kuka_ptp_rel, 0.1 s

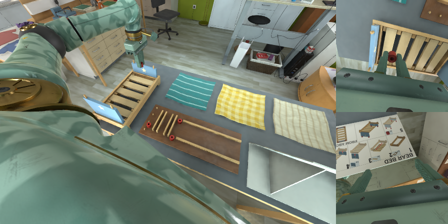R joints 141 38 -141 70 -111 130 -51, 478 -427 385, -20 -28 -94, 32 -93 20, 110. L joints 74 72 -68 89 123 -115 -23, 445 482 179, 0 -1 -100, -97 -25 1, 20. Torso joints 419. Base. Head 37 56. Camera 97 43 544, 44 34 -83, 60 -80 0

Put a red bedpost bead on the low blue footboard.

L: PTP_REL {A1 0.23, A2 -1.17, A3 0.76, A4 -5.40, A5 -0.58, A6 -0.58, A7 -4.07}
L: GRIP(0.5)
